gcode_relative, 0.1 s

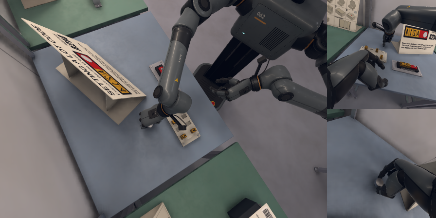R 766 -183 25, 0 0 -100, 79 -62 0, 10, tips 15 28 123, 25 65 125, 6 43 68, -13 40 60. L 468 -44 121, -11 -72 -68, -99 1 15, 17, tips 16 -23 123, 26 -70 125, 6 -44 75, -13 -40 66. Base. Camera 879 -118 715, -29 -8 -95, -58 80 11

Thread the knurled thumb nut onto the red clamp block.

T1 G91 G1 X-0.6 Y-0.3 Z7.8 A0.0 B0.0 C0.0 S0.0
T1 M100 (ring) 0.0 1.0 -1.3
T2 G91 G1 X0.0 Y0.0 Z0.0 A0.0 B0.0 C0.0 S16.9
